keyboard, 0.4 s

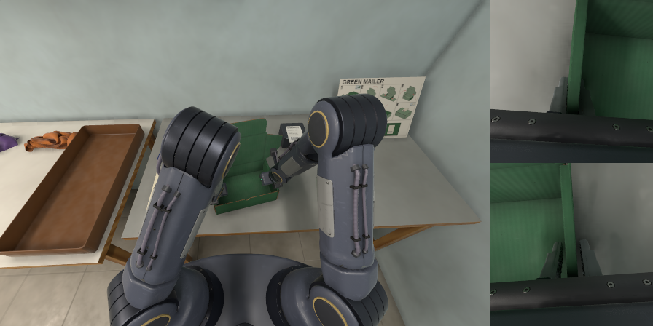R 107 695 441, -11 91 39, 96 0 27, 23. L -133 695 373, -11 91 39, 96 0 27, 10. Base. Head 0 52. Camera 720, 0 79 61, 100 0 0

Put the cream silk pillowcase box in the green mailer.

R> r49 s1 z7 L> r42 s1 z23
